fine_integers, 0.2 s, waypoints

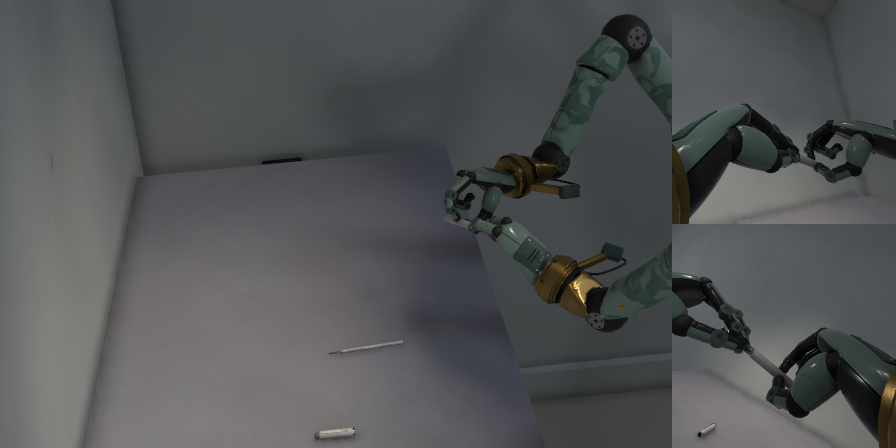R 501 -11 230, 58 59 -56, 65 8 76, 1, tips 15 28 91, 16 46 92, 5 38 52. L 468 38 247, 42 -88 -24, -61 -7 -79, 0, tips 14 -35 104, 17 -39 104, 4 -48 106. Camera 686 1321 1022, -1 -87 -50, -100 6 -8
50113,-1119,22960,14855,21742,13707,77,1506,2844,9057,1553,4568,9192,542,3793,5242,46838,3804,24723,12137,-20657,18660,0,1426,-3453,10433,1718,-3941,10438,367,-4767,10611

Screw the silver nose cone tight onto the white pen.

50122,-1118,22954,14853,21742,13718,0,1620,3567,8794,1685,3817,8768,543,3799,5238,46801,3789,24618,8903,-24044,19987,0,1371,-4076,10210,1693,-3768,10369,351,-4174,10338
